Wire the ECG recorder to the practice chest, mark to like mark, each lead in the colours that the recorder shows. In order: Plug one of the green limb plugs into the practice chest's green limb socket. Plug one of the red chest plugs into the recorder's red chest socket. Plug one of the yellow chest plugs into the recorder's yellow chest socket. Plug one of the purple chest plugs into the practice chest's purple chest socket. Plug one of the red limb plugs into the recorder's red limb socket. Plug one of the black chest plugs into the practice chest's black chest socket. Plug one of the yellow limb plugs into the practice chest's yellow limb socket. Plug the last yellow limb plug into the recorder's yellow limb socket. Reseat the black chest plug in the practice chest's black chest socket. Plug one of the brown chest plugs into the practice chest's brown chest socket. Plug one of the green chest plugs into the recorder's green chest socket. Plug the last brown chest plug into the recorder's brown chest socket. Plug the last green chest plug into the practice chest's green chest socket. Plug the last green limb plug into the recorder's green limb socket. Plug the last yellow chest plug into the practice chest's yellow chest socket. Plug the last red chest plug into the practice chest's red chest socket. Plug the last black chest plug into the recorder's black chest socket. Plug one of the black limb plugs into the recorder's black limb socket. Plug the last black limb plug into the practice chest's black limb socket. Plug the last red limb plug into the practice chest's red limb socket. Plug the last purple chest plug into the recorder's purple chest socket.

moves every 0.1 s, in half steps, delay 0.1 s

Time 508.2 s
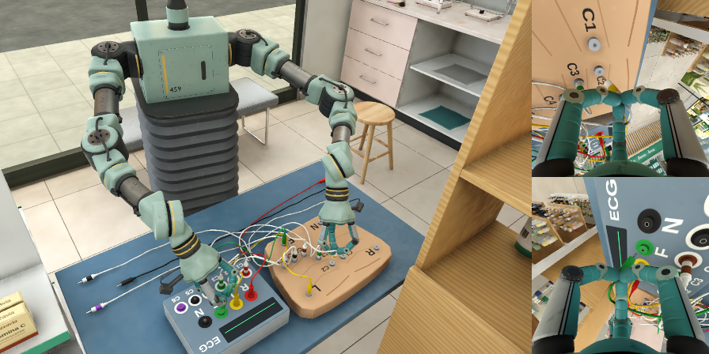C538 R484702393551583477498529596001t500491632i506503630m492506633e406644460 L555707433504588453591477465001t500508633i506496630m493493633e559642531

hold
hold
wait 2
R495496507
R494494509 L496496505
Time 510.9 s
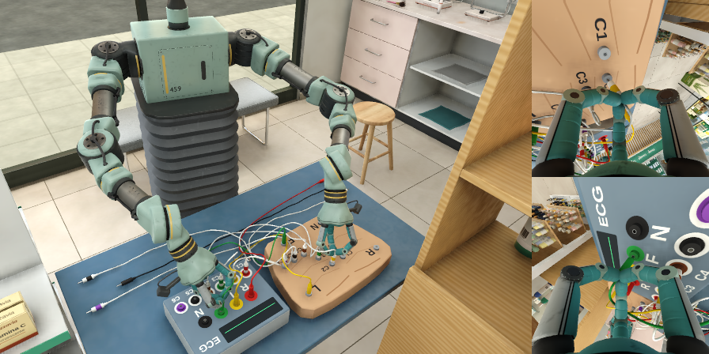C538 R481707395551583476498529596001t500491632i506503630m492506633e403647460 L555711437504588452591476465001t500508633i506497630m493493633e561645534

Lt500492495i495503496m510508492
Lt500494496i496502497m508507493
hold
Li497502498m507507494
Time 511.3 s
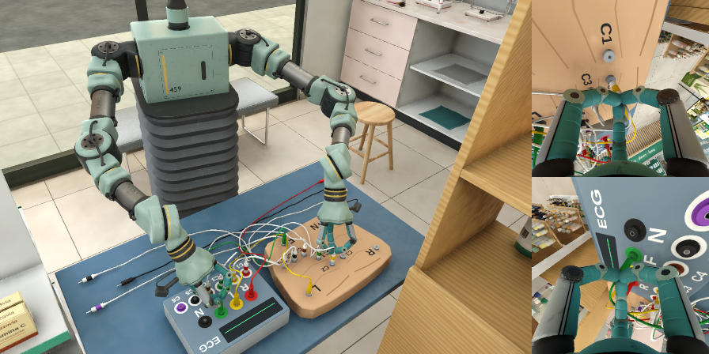C538 R481707395551583476498529596001t500491632i506503630m492506633e402647460 L555711438504588453591477465001t500508633i506496630m493493634e562645535

Lt500495497i499501499m505506495
hold
R496504505 L499502504
R496510505 L497508503i498501499m506506495
R496518505 L497516503
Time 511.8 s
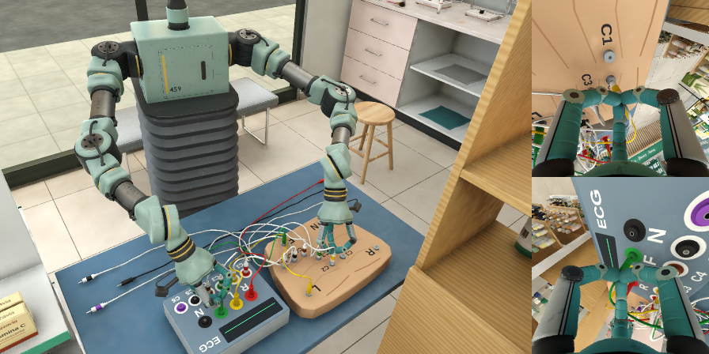C538 R480707395551583476498529596001t500491632i506503630m492506633e402647460 L555711438504588453591477465001t500508633i506496630m492493634e562645535

R495524502 L497522501i497502498m508507494
R495528502 L499524502t500493496i496503497m509507493
R497530503 L499526502t500492495i495503496m510508492
R496532505 L499526502i494504495m511509491
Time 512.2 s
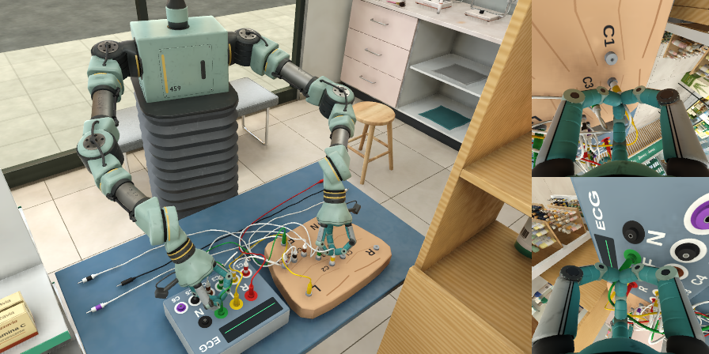C538 R480709395552582476499529596001t500491632i505503630m491506633e403648460 L555713438504588452591476465001t500508633i506497630m492493634e561646535

R497530503 L499526504t500491494i493504494m512509490
L499526504
R495522502 L499524504i493504495
R495512502 L499512504
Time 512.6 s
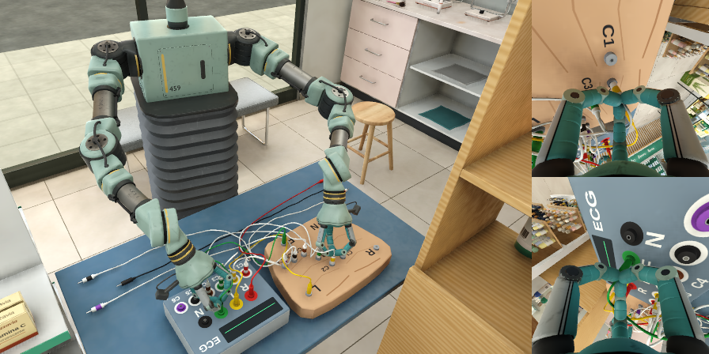C538 R481710395552582476498529596001t500490632i505503629m491505632e404649461 L555713438504587451590476465001t500509632i506497630m492493633e560647535

R495500502 L499502504
R495498502 L499500504
hold
L498500506
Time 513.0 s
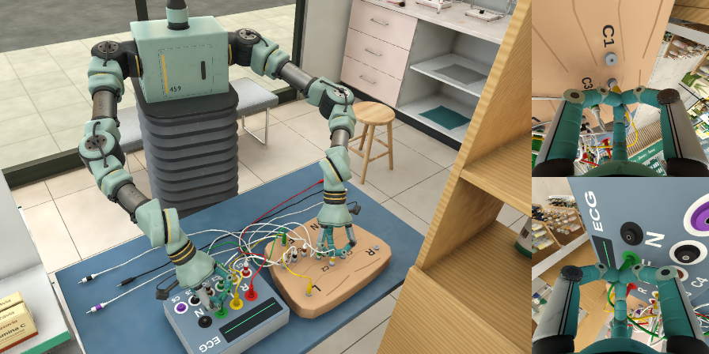C538 R481710395551583476498528596001t500491632i505503630m491506632e403649460 L555713438504588452591477465001t500509633i506497630m492493633e561646535

hold
hold
R494498504t500508495i493496495 L499498504
R494494504t500504496i497498497m507495494 L499494504t500495496i497502497m507506493
Rt500497499i504502501m499500498 L499492504t500503498i504498500m499502497
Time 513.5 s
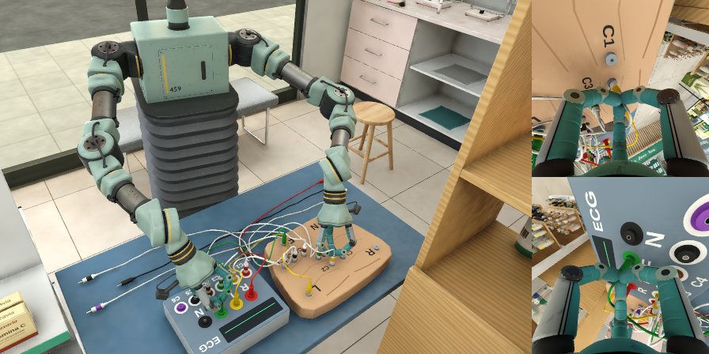C538 R480710395551583476498529596001t500491632i505503630m491506633e403648460 L555713438504588452591477465001t500509633i506497630m492493633e561646535

R494490504t500492501i510505503m494503500 L499490504t500509500i509495502m493498499
R491486505t500491501i510506503m493503500 L497486507t500510501i510494503m492497500
R488478508m493503501 L496478511t500507501i507496502m492497501
R480470513 L496470522t500502500m494498501e512480509
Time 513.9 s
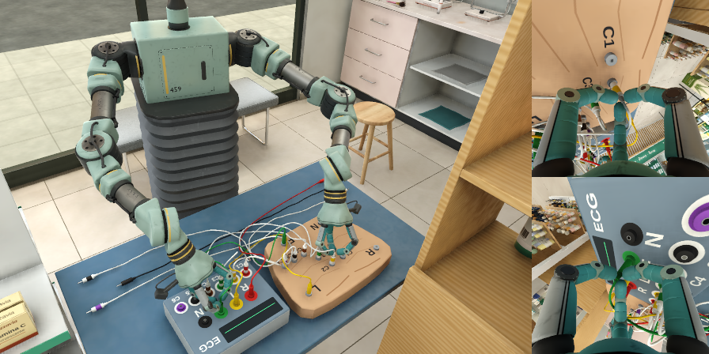C538 R480709395551583476498529596014t500484633i513507632m487508632e401648460 L555712438504588453591477465014t500516632i512493632m487492632e562646535

R465462518m497502501 L497462535
R441458528499498502500 L501458556503502499500
R420458539500494506500m500500501 L508460578505504498500m501500500
R402466547500486517500t500501500m501499500 L514468596513512494500
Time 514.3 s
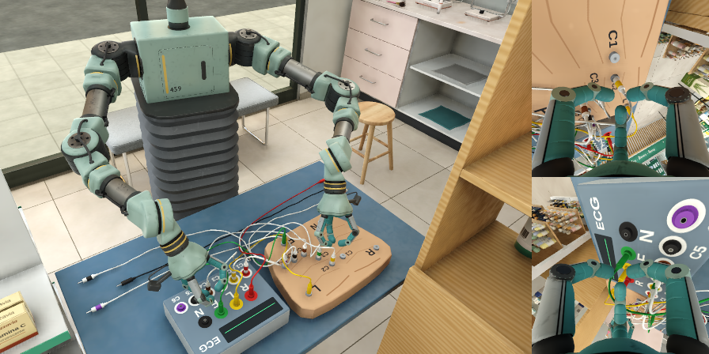C538 R475704397551583476498529596022t500481633i516509633m483510633e392645458 L555707443504588453590476464022t500518632i515491632m482490633e566641540

R395478549499480525500 L516476605523520490500m502501499
R400490547498474533500m501499499 L518486602529526488500m502501500
R408498543498472538500 L517494593533528487500
R416502538498470538500m501500500 L516500584533530487500
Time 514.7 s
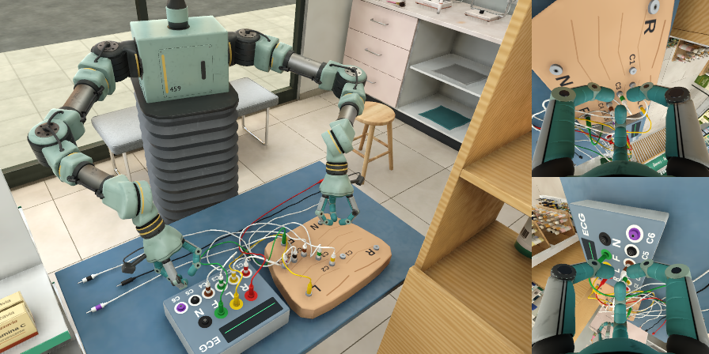C538 R458700405542588480485529595020t500482633i516509633m484509633e375639458 L558703461505592462585476453021t500518632i515491632m484491632e572635551

R421504536498472538500 L517502578534530485500
R426506535498472538500 L514504574532528485500
R430506535495472539500 L514504572532528485500
R433508534497470540500 L513506570533528487500
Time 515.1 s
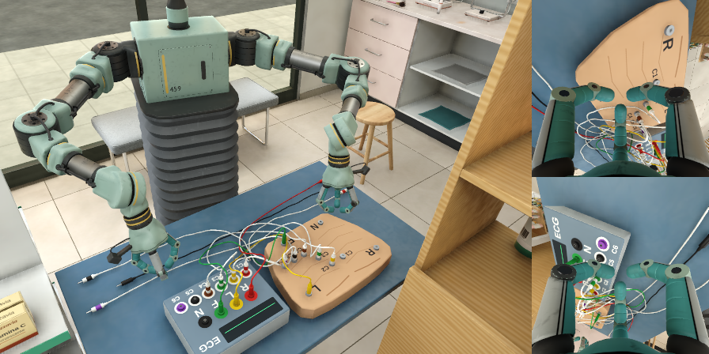C538 R443701411524596484463525590020t500482633i516509633m484509633e370632458 L561704475508598479574480435020t500518632i515491632m485491633e574630554

R436510533498470538500 L515506566533528487500
R436510533498472538500 L513508565533528487500
R436512533496472537500 L511508565532530485500
R436514533495472539500 L510508566532530485500
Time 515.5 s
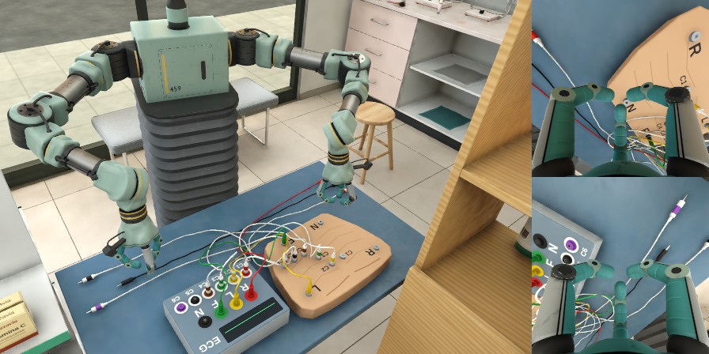C538 R432703416505599484443516581020t500482633i516509633m484509633e368627458 L564705487514599497560489421020t500518632i515491632m485491633e574626554

R434514532496472537500 L510510566532528485500
R433516534498472538500 L511512569532528485500
R432518536498472538500 L513514570531528486500
R430522535497472540500 L513518572531528486500
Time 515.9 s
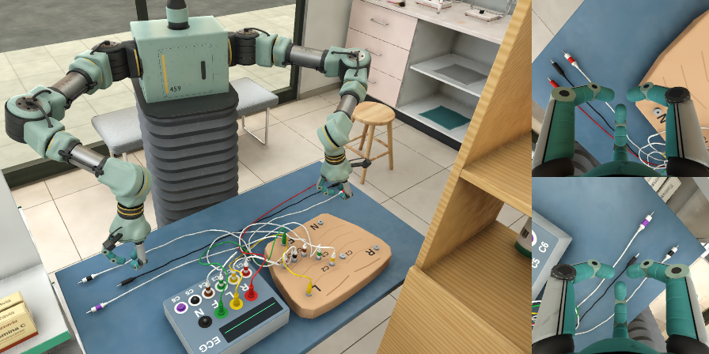C538 R420706422486597481428503570020t500482633i516509633m484509633e367623458 L566708499523597512545500411020t500518632i515491632m485491633e574624554

R428526536495472539500 L514522574533528487500
R423534538496472537500e509498499 L515530581534528485500e495496485
R418542539496472537500e507502498 L516538584532528485500
R419556537498476532500 L517548582527524487500
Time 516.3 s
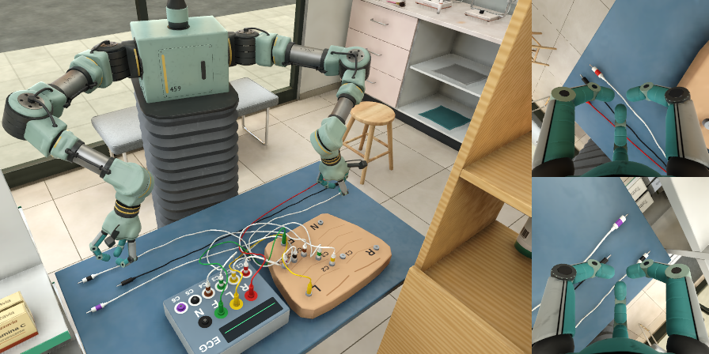C538 R407710427468591475419487556020t500482633i516509633m484509633e367621458 L569712512534591525529515406020t500518632i515491632m485491633e574623553

R425564531499480525500 L517556571521520491500
R443566520498488516500 L515558553513512494500
R461558512 L512552535
R481536505 L506534517
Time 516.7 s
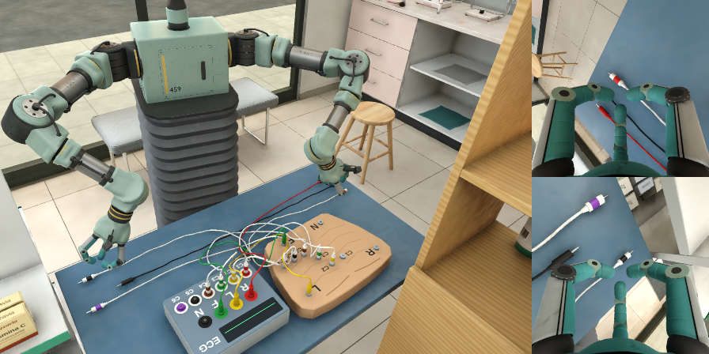C538 R394721433457585469415473546020t500482633i516509633m484509633e367625458 L573721524543584532519527405020t500518632i515491632m485491633e574626553

hold
R497502501
L499498502
hold
hold
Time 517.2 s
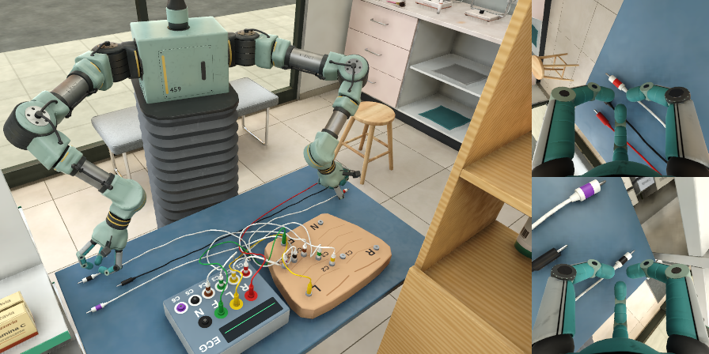C538 R392726433456584468415473546020t500482633i516509633m484509633e367628458 L574725526544584533518527406020t500518632i515491632m485491633e574629553

R499498502
R500498500
R503500499 L500498500
hold
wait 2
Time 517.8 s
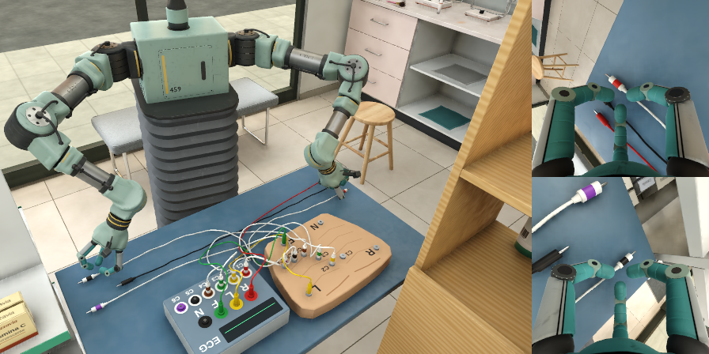C538 R392726432456584468415473546020t500482633i516509633m484509633e367628458 L574726526544584533518527406020t500518632i515491632m485491633e574629553

R491512496t500501500i498499500m502499500 L503512508500496500500t500499500i499501500m502501500
R481524493t500501499i498499498m502498498 L510526513500492500500t500499499i498501499m503501498
R478532491t500504497i494497496m506497496 L515534517500492500500t500496498i495503497m506503496
R483530493501500498500t500501499i498499499m502499499 L515530512t500499499i499501499m502501499
R490522494t500503499i495497498m505497498 L507522509t500497499i496502498m504503498
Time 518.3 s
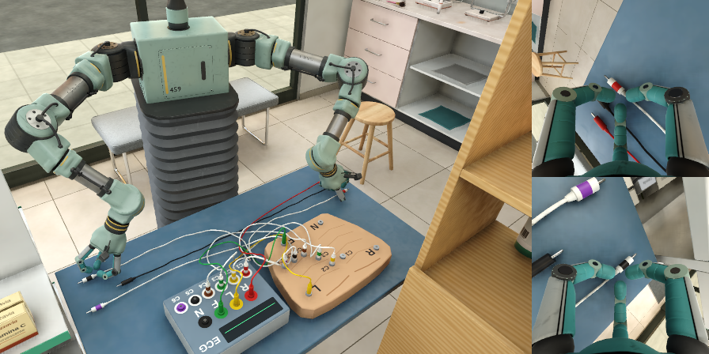C538 R390729431456584468415473546015t500484631i513508631m487507631e366631459 L576729528543584534521527406015t500517632i514492631m488493631e574632554

R494516498t500505498i493496496m507496496 L502514505t500501501i502499502m497498502
R497508501500500500500t500499502i502501502m497501502 L499508502m497498502
R499504502m495503503 Lt500501502
Rt500496503i507504505m494503504 L499504502t500502502
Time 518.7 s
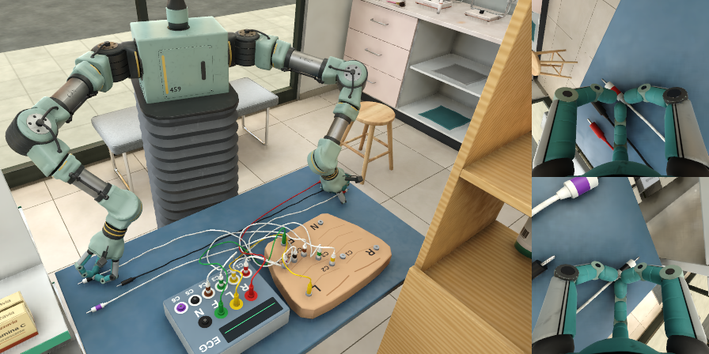C538 R389733430456584468415473546006t500487630i508505628m491505629e366633459 L577732528542584534522527406013t500515631i513493632m488493631e574634554

Ri506503504 Lt500502502m497499502
Rt500496503m495502503 Lt500503502m496499502
Rt500504501i501500500m502498501 Lt500496501i496502500m502502501
Ri499499499
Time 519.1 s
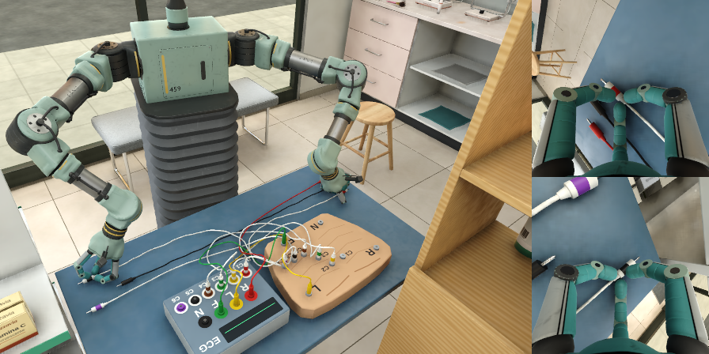C538 R389733430456584468415473546014t500486632i515509634m489507632e366633459 L577733528542584534522526406014t500514632i514492632m488492631e574634554

Rt500505501m503497501 Lt500496501i496502500
Rt500505500m503497500 Lt500496500i501500500m503503500
Rt500501499i497499498m501498498 Lt500501500i501500500m503503500
Rt500502497i495497497m503496496 Lt500498499i497502499m502502499
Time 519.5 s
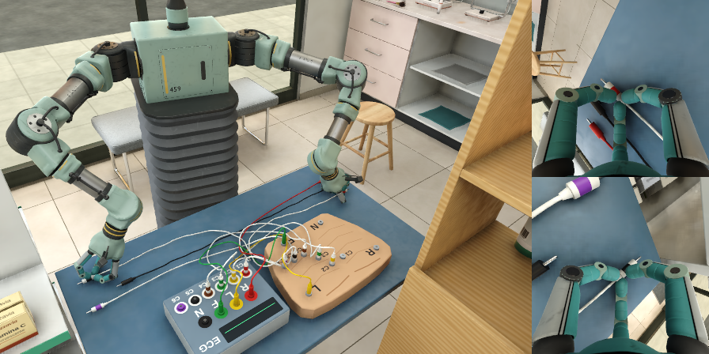C538 R389733430457584468415473546009t500491633i515508633m491507633e366633459 L577733528542584534522527406009t500511633i513493632m491493632e574634554

Lt500497498i494503497m503503497
Rt500503498i495498498m504496497 Lt500497498
R497500503i497499500 L499500504
R497496503 L499496504i498501500
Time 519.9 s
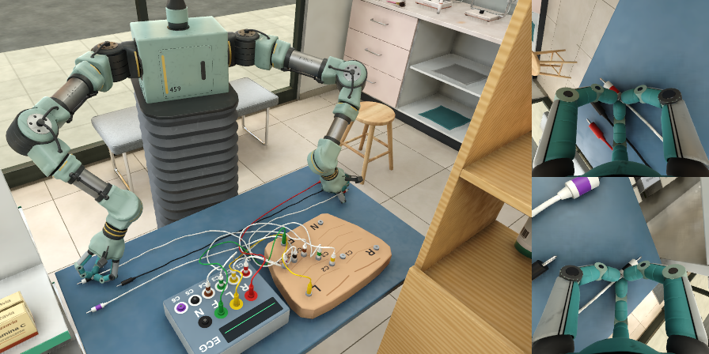C538 R389733430456584469415473546006t500491632i512507630m491507632e366633459 L577733528542584534522527406007t500510633i511494631m492494632e574634554

R497488503 L499488504
R497478503i500499501m504495496 L499478504
R499466504t500504498i500499501m505495496 L499466502t500497498m503504496
R500460504i497498498 L497460501t500496498i497502499m504504497
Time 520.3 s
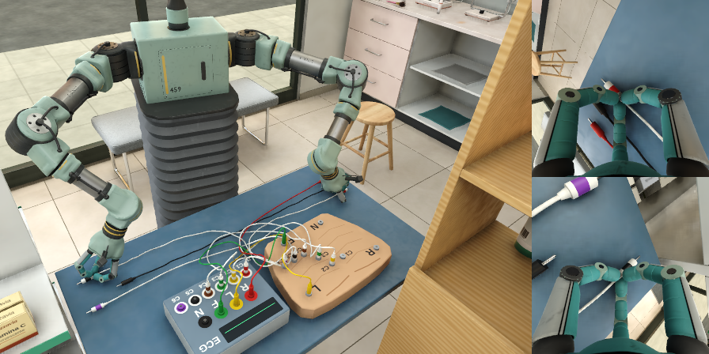C538 R389731430456584469415473546005t500491632i510506631m491506632e366632459 L577731528542584534522527406005t500510632i510494630m492494632e574633554

R502460505t500505497i495498497m506495495 L496458499i496502498m505504496
R504464506i495497497m507495495 L493462497t500495497i496503497m506505495
R504472506 L493472497t500494497i496503498m507505495
hold
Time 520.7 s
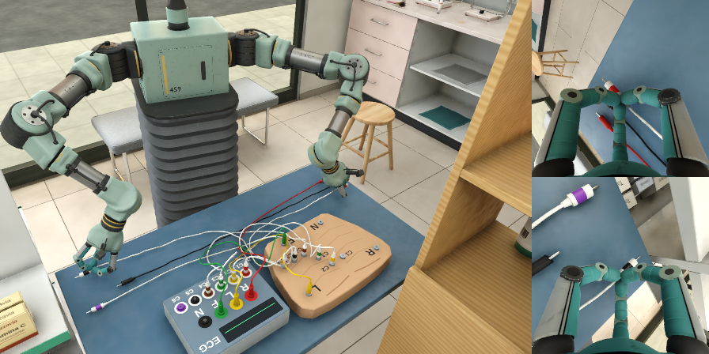C538 R389725431456584468415473546002t500492632i507504629m492507632e364628459 L576725528542584534522527406002t500509632i507496629m492494632e575629555

Rt500506496m507494494 L497492501i498501500
Lt500494496i497502498m507506494
Lm508506494
hold
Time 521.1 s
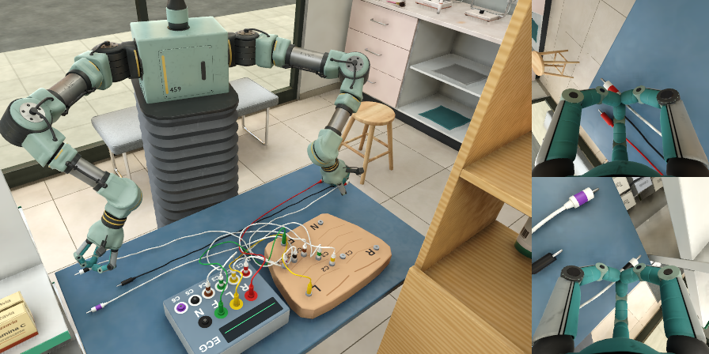C538 R390723431456584469415473546002t500492632i507504629m492507632e364626459 L576723528542584534522527406002t500508633i506496629m492494633e575628555

R504488500 L498488495
R512474496501502498500 L496474483497498501500
R528454489501506492500 L493458463492492503500
R543440483502512484500 L492446443484486507500
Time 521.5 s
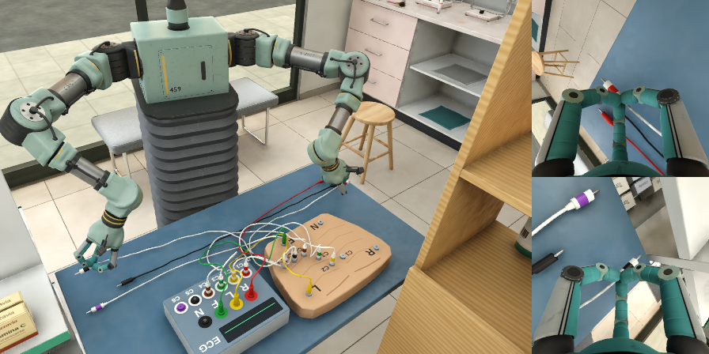C538 R391722431456584469415473546002t500492632i507504629m492507632e365625459 L576722527542584534522527406001t500508632i506496629m492493633e575627555

R558436478503518475500 L491442425477480510500
R569438473505522470500 L489446418471476512500
R571448472507524466500 L490456416469472514500
R572456470507526466500 L491464419467472513500
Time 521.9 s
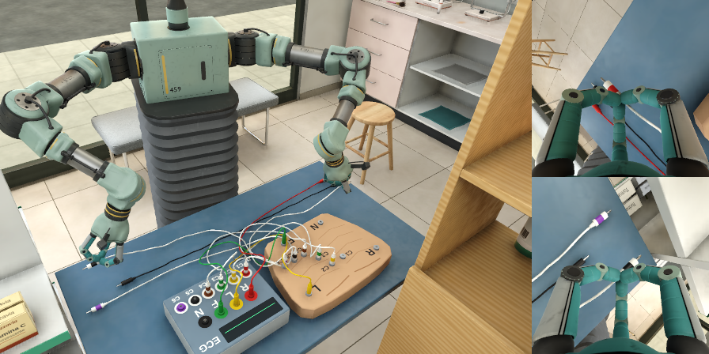C538 R400712427464590474417482553002t500492632i507504629m492507632e364620459 L574713515534590528531517406001t500508632i506496629m492493633e575623555

R569464471506526464500 L490470421467470513500
R569470473506526464500 L489474425467472513500
R566474474506524464500 L490478427466472515500
R565478476505524465500 L491482430466472515500
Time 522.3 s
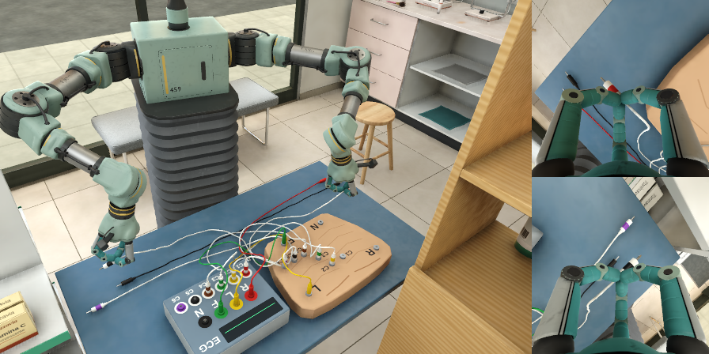C538 R413706422480596482424497565002t500492632i507504629m492507632e365621459 L572708500523596515546503411001t500508632i506496629m492493633e575623555

R563480476505526465500 L490484432466470515500
R565482476506526464500 L490484432467470513500
R563484476508526464500 L491486430467472513500
R566484474506524464500 L489486429465472512500
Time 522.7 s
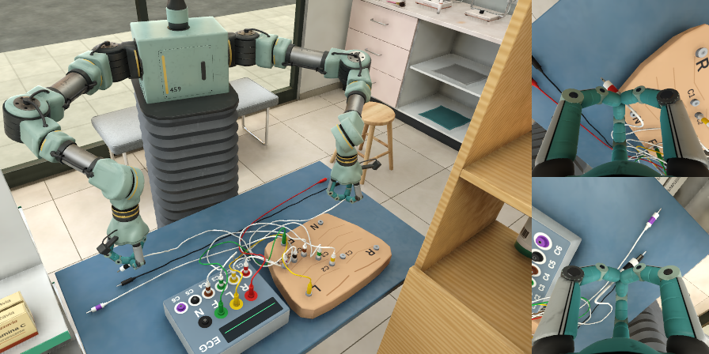C538 R425703418498599487436509576002t500492632i507504629m492507632e366624458 L571706487514599499561491421001t500508632i506496629m492493633e575626555

R566486474505526465500 L487488428465472512500
R568488475505526465500 L488488427467472513500
R570488474506526464500 L490490423466472515500
R576490472506526464500 L488492420466472515500
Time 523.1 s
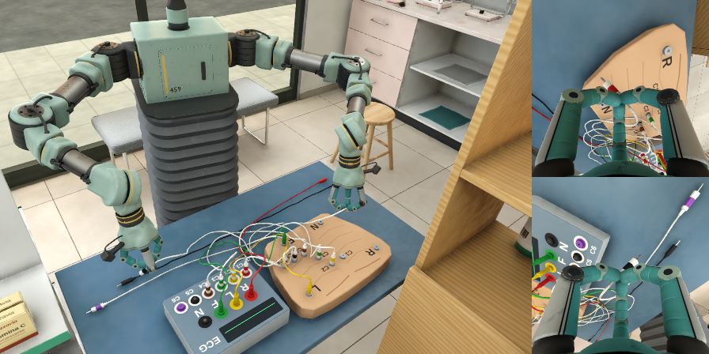C538 R438701413517598490451517585002t500492632i507504629m492507632e369629458 L569704474508598481574481436001t500508632i506496629m492493633e574630554

R583492468506526464500 L487492413466470515500
R590494467505524465500 L484494404467470513500
R593500466505522470500 L484498399470474512500
R590504469503516475500 L483504401476480508500t500494496i496503498
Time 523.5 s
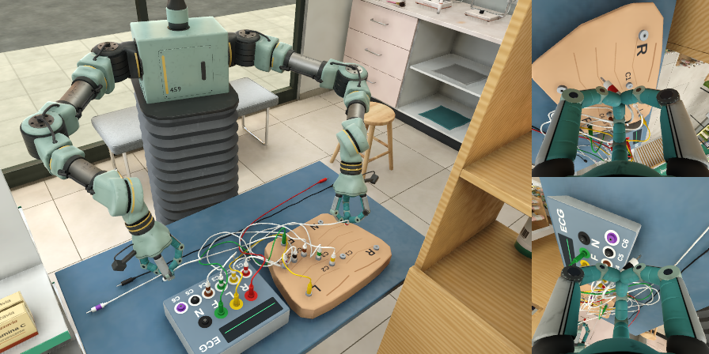C538 R452699408536593490469522592002t500492632i507504629m492507632e376635457 L567703458504593464586478454001t500508632i506496629m492493633e572635549

R575512474501510486500 L486512415483488504500t500493495i495503497m509507492
R556520483 L490520438t500494496i496503498m508507494
R534518490499502497500 L493520463i497502498
hold
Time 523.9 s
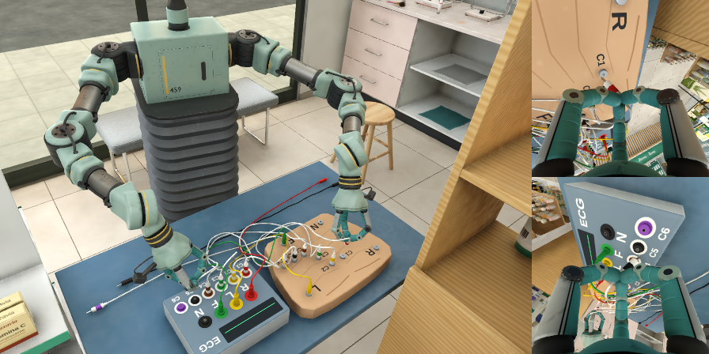C538 R467702402545589489478523595002t500492632i507504629m492507632e388640457 L565705442505589454591477464001t500508632i506496630m492493633e566640540

hold
hold
L497496503
Le494494489
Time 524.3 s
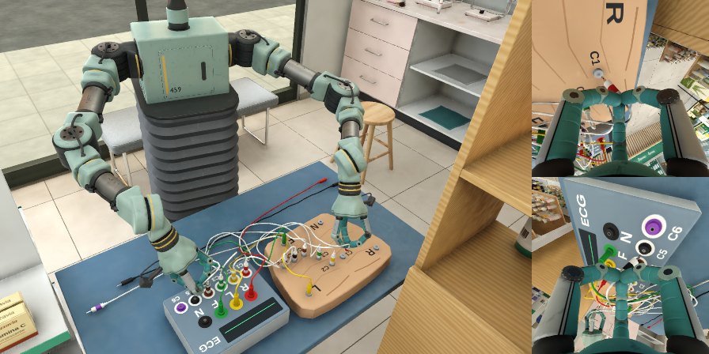C538 R469703402545588488479524595002t500492632i507504629m492507632e391641457 L565707440505588453590476465001t500508633i506496630m493493633e564642538

hold
hold
hold
hold
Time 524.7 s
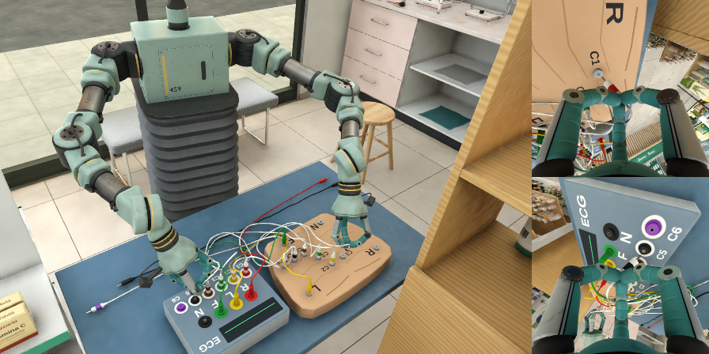C538 R469703401545588488479524595002t500492632i507504629m492507632e391641457 L565707440505588453590476465001t500508633i506496630m493493633e564640537

hold
hold
R497496503
L497496503
hold
hold
L499496504
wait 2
R495502502 L496502505
R493510502 L496508505
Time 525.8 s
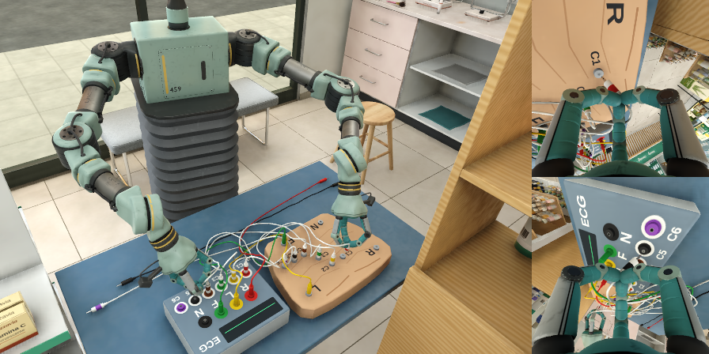C538 R469703401545588488479524595002t500492632i507504629m492507632e391641457 L565707440505588453590476465001t500508633i506496630m493493633e564640537

R496514505 L494514504
R502514507 L492512499
R505512509 L491510494
R505510509 L491508494
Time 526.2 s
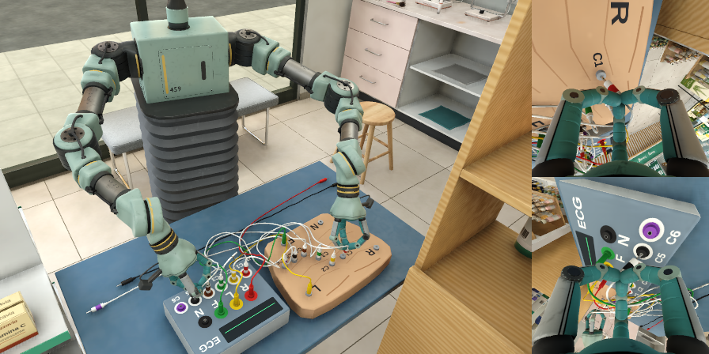C538 R469706402545588488479524595002t500492632i507504629m492507632e391642458 L564709440505588454590476465001t500508633i506496630m493494633e564642537

R503510508 L493508497
R500508506i497498499m508493494 L496506500
R495506502t500507496i496498498m509493493 L499504504
R489506500t500508495i495497497m510492492 L502504507
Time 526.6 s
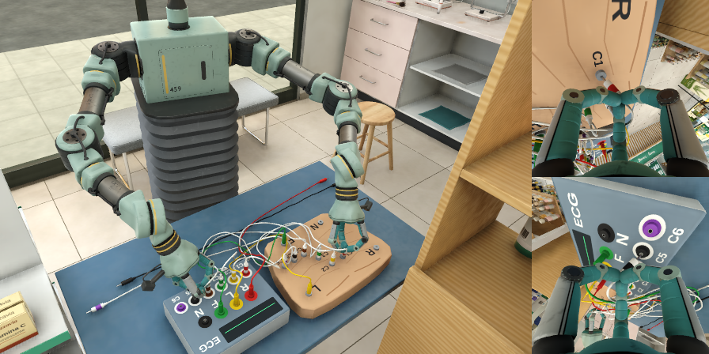C538 R470707402546588488479524595001t500492632i507504629m492507633e392643458 L563711439505588453590476465001t500508633i506496630m493494633e563643536

R485506500m511492491 L502502512
R484504502t500508494 L500502515t500493495i495503497m509507492
R481500505 L499500519t500492494i494503496m510508491
R478498506 L498500521t500491494i493504495
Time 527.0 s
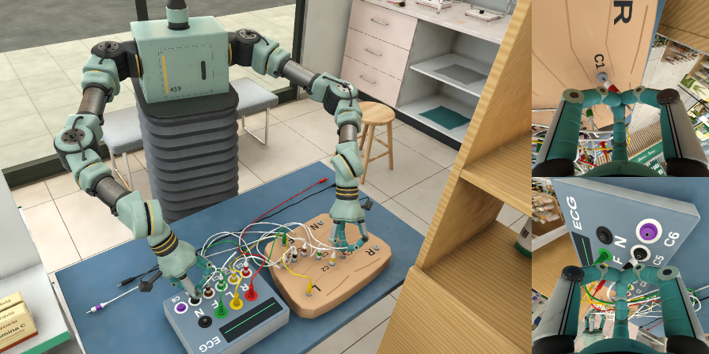C538 R468707402546588488479524595001t500492632i506504629m492507633e391643458 L564711441505588453590476465001t500508633i506496630m492494633e563643537

R473498509 L498500523m511508490
R473498509 L497500525
R478498506 L498500521
R483498504 L500500517
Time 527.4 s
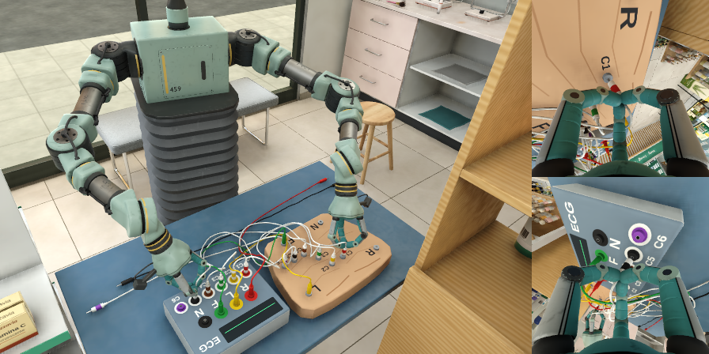C538 R464707403546588488479524595001t500492632i506504629m492507633e386643458 L563711443505588453590476465001t500508633i506496630m492494633e565643540

hold
hold
Rt500506497i498498499m508493494
Rt500504498i501500500m505494496
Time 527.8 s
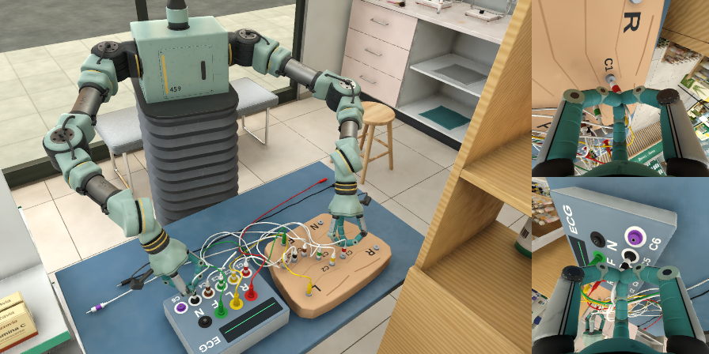C538 R463707403545588488479524595001t500492632i506504629m492507633e385643458 L563711445505588453590476465001t500508633i506496630m492493633e566642541

R499498504
R499498504i500499500
hold
hold
hold
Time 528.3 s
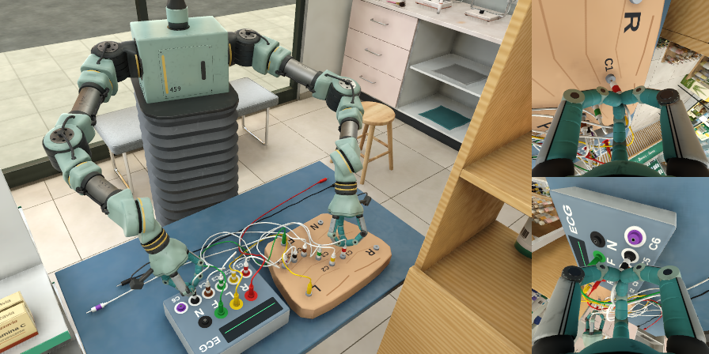C538 R463707403545588488479524595002t500492633i507504630m492507633e385643458 L563711445505588453590476465001t500508633i505496630m492493633e566642541

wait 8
R499504504 L499506504
R499510504 L499512504
R499516504t500505497i499499499m507494495 L499520504
R499520502t500506496i498498498m508493494 L499526504
R499524502i497498498 L499526504
